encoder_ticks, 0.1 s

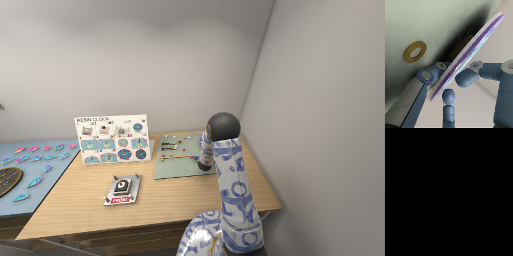R joints -6 40 1 129 36 -51 -9, 597 -50 29, 78 -36 -50, 46 -21 86, 10, tips 0 -1 148, 17 9 109, -17 9 108. Torso joints 530. Base. Camera 25 143 705, 77 -8 -64, -10 -99 0
1983,2499,2061,3516,2459,1471,1950,10,0,-1,148,17,9,109,-17,9,108,530,0,0,2048

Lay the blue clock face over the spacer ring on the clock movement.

1972,2522,2059,3527,2448,1393,1977,9,0,1,146,17,9,108,-17,9,108,530,0,0,2048
